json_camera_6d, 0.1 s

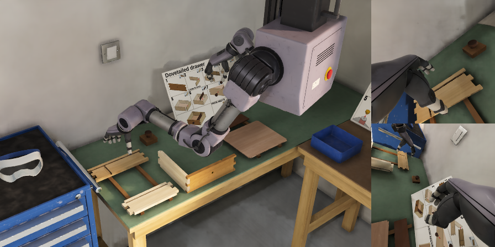R 140 -199 2130, -1 83 55, -100 -4 5, 34, tips 15 23 124, 23 71 125, 5 71 125, -13 71 122, -33 72 109. L -259 91 1984, 0 84 55, 59 45 -67, 94, tips 15 7 124, 25 -101 125, 5 -102 125, -16 -101 122, -39 -99 105. Base. Camera 1281, 1 -83 -55
{"right": {"position": [0.140, -0.199, 2.130], "rotation": [-0.059, 0.552, -0.831, -0.998, -0.039, 0.046], "gripper": 0.034, "thumb": [0.015, 0.023, 0.124], "index": [0.023, 0.071, 0.125], "middle": [0.005, 0.071, 0.125], "ring": [-0.013, 0.071, 0.122], "little": [-0.033, 0.072, 0.109]}, "left": {"position": [-0.259, 0.091, 1.984], "rotation": [0.806, -0.323, 0.497, 0.592, 0.445, -0.671], "gripper": 0.094, "thumb": [0.015, 0.007, 0.124], "index": [0.025, -0.101, 0.125], "middle": [0.005, -0.102, 0.125], "ring": [-0.016, -0.101, 0.122], "little": [-0.039, -0.099, 0.105]}, "base": [0.000, 0.000, 0.000]}

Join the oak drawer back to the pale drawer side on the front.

{"right": {"position": [0.140, -0.199, 2.130], "rotation": [-0.059, 0.552, -0.831, -0.998, -0.039, 0.046], "gripper": 0.034, "thumb": [0.015, 0.023, 0.124], "index": [0.022, 0.071, 0.125], "middle": [0.005, 0.071, 0.125], "ring": [-0.013, 0.071, 0.122], "little": [-0.033, 0.071, 0.109]}, "left": {"position": [-0.260, 0.102, 1.992], "rotation": [0.806, -0.323, 0.496, 0.592, 0.445, -0.671], "gripper": 0.094, "thumb": [0.015, 0.008, 0.124], "index": [0.026, -0.101, 0.125], "middle": [0.005, -0.102, 0.125], "ring": [-0.016, -0.102, 0.122], "little": [-0.039, -0.099, 0.105]}, "base": [0.000, 0.000, 0.000]}
